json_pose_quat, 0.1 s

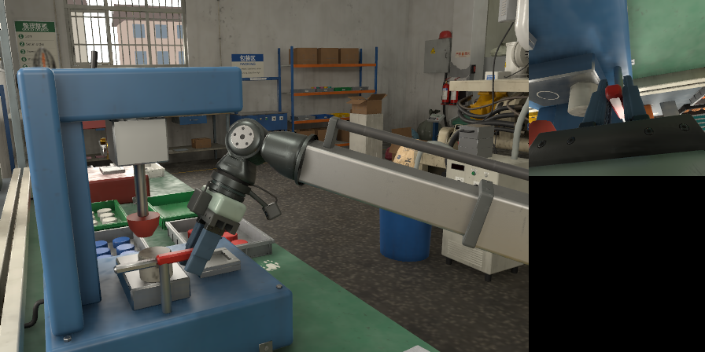R 738 -710 187, 50 0 -86, 0 100 0, 21. Camera 934 -29 477, -43 -88 -21, -90 44 -3
{"arm": {"position": [0.738, -0.710, 0.187], "rotation": [0.260, 0.002, 0.966, -0.001], "gripper": 0.021}}

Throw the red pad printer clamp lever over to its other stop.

{"arm": {"position": [0.738, -0.706, 0.187], "rotation": [0.260, 0.044, 0.965, -0.013], "gripper": 0.000}}
